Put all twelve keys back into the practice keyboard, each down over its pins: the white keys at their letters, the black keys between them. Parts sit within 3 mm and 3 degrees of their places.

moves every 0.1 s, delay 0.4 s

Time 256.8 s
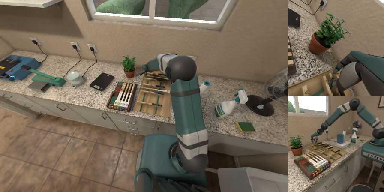C556 R504656418501599510472490596008t515530624i515564625m506543574e532556316 E510556

R537524509497514506500
R521526504
R509522501500503501500
R503512500
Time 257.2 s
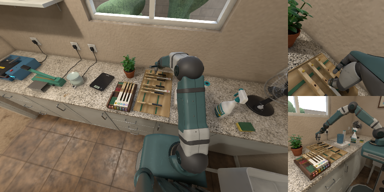C556 R529657428488599504509497600008t515530624i515564625m506543574e542561321 E510556

hold
hold
R500500500
R500501500
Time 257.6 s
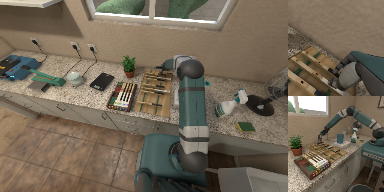C556 R539667430483598504522500598008t515530624i515564625m506543574e546567325 E510556

R500505500
R500509500
R500515500
R500518500
R500519500
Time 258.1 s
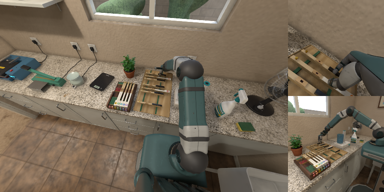C556 R539668430483598504522500598008t515530624i515564625m506543574e546568326 E510556

R500517500
R500512499
R500507500
R500503500
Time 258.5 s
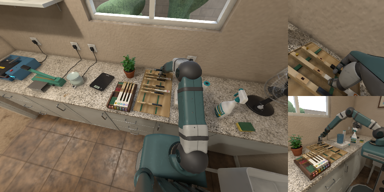C556 R539674430483598504522500598008t515530624i515564625m506543574e546571328 E510556

hold
hold
Rt500505500i500495500
hold
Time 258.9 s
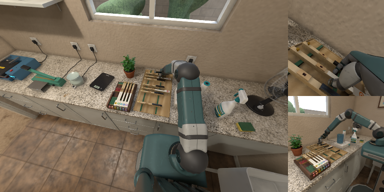C556 R539679430483598504522500598008t515530624i515564625m506543574e546574329 E510556

Rt500505500i500495500
Rt500505500i500495500
Rt501503499i501497499
Rt501506498i501493498m500500498
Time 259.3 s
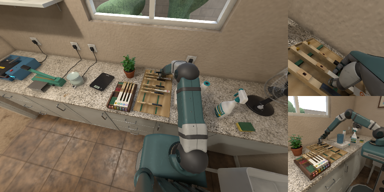C556 R539679430483598504522500598005t515532625i515562626m506543574e546574329 E510556

Rt501510496i502490496m500500497
Rt501511496m500500497
R500498500t501511496i502489496m500500497
R500492500t501511497m500500497
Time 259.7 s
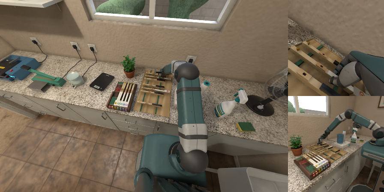C556 R539679430483598504522500598001t515535625i516559626m506543574e546574329 E510556

R500483500m500500497
R500470500m500500497
R500462500
R500465500m500500497
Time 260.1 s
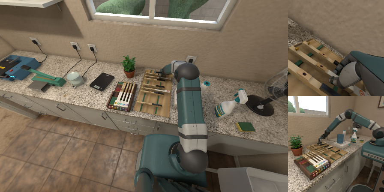C556 R539679430483598504522500598000t515536624i516558625m506544570e546574329 E510556

R500476500
R500488500m500500497
hold
hold
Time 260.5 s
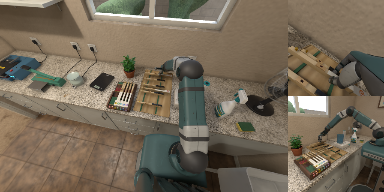C556 R539667430483598504522500598000t515536624i516558625m506544567e546568326 E510556

Rm500501498
R500500499
R498500492
R495499482500500501500
R490499467501500502500
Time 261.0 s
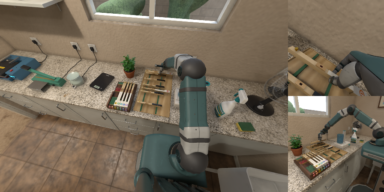C556 R539662430483598504522500598000t515536624i516558625m506544564e546565324 E510556

R487500454501500502500
R485500445500500503500
R485500441500500503500
R486500439500501503500
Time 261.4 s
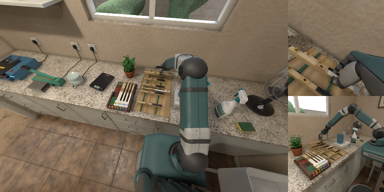C556 R538662425482598504522500598001t515536624i516558625m506545562e546562322 E510556

R488500438500500503500
R489500438500500503500
R491502440500500503500
R493510448500501503500
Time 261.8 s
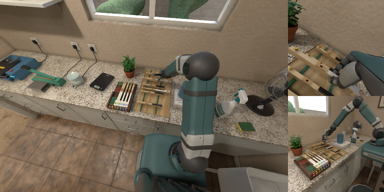C556 R532662402478597506522499597001t515536624i516558625m506545562e544550311 E510556

R495519459
R496528475499500501500
R498532488
R499528496
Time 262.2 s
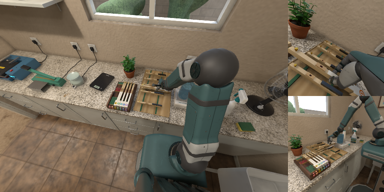C556 R528663378475596508523498597001t515536624i516558625m506545562e543540298 E510556

R500521499
R500513500
R500508500t502508498i501492498
Rt500503499i500497499
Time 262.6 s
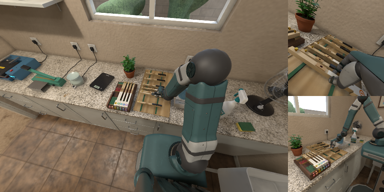C556 R527674368473596507524499597001t515536624i516558625m506545562e542542301 E510556

Rt500499500i500501500
Rt500497500i500503500
Rt500496500i500504500
hold
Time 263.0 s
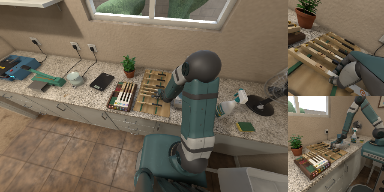C556 R527679368473596507523500597001t515536624i516559626m506545562e541546306 E510556

R500500500t500497500m500500502
Rm500497504
R500499500i499500500m500499507
R500491500i499500500m500500504
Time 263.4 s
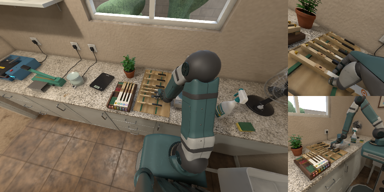C556 R527679368473596507523500597006t515532624i516562626m506545562e541547307 E510556

R500481500m500500503
R499471500499497497500m500501504
R499467501496492494500
R498473502493486489500m500501504
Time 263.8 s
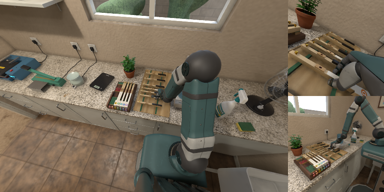C556 R527679368473596507523500597008t515530624i516563626m506543568e541546307 E510556

R497484502490479485500
R496492503489474483500
R496496503488472483500m500500501
R496497502488471484500
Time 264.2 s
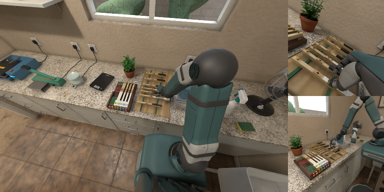C556 R527667368479598502516501599009t515530624i515564626m507544572e542540297 E510556

R496498501487470485500
R496497501487469486500
R496498501487468488500
R496498500487468489500
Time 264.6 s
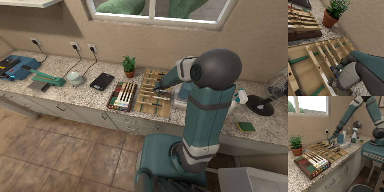C556 R526664368505598483482517597009t515530624i515563626m507544574e541538295 E510556

R497498500487468491500
R497498500487467492500
R497498499487467494500
R498498499486467495500
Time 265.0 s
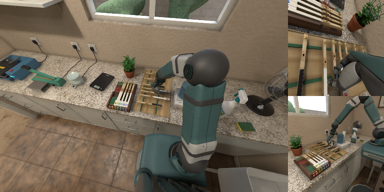C556 R526663369533591475448540575009t515530624i515563626m507544574e539541299 E510556

R499498499486468496500
R499498499485468498500
R499498499485468499500
R500497499485468501500
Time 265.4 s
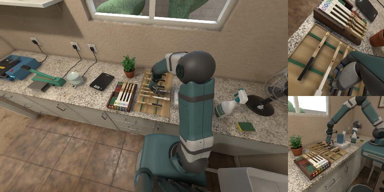C556 R526662368554582480426558536009t515530624i515563626m507544574e536546304 E510556

R500497499484468502500
R500497499484469504500
R500497499483470505500
R500496499483471506500
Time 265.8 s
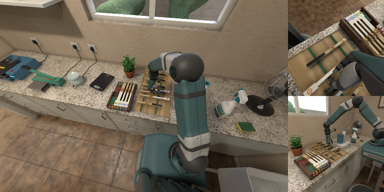C556 R526660368563577491423562487009t515530624i515563626m507544574e533551310 E510556

R500496500483472508500
R501497500482473509500
R501497500482474511500
R501498501482475512500
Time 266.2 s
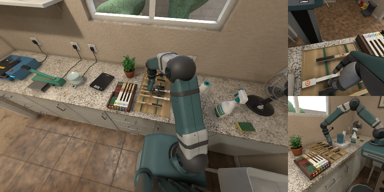C556 R526659368560580500435549442009t515530624i515563626m507544574e531556315 E510556

R501501501483478512500
R500511500486483510500
R500521500490488508500
R500525500494493505500
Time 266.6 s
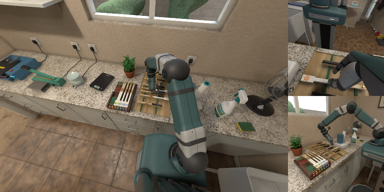C556 R526658368548588500459523412009t515530624i515563626m507544574e529562320 E510556

R500522500
R500513500
hold
hold
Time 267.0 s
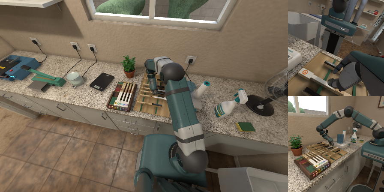C556 R526664368536593493479501402009t515530624i515563626m507544574e529571325 E510556

hold
R500504500
R499509499
R499516499
R499519499500500499500
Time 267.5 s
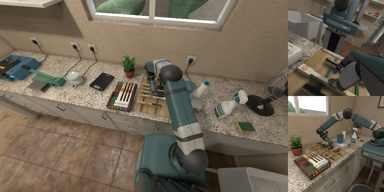C556 R526668369536593493480500402009t515530624i515563626m507544574e528575327 E510556

R500519499
R500517499
R501512499500500500500
R500507500t500505500i501494500
